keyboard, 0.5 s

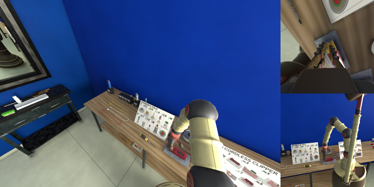R 287 944 436, 0 100 -1, 86 0 52, 14. Base. Camera 1014, 0 59 81, 100 0 0

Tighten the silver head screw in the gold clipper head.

> a3 f2 s6 q61 j1
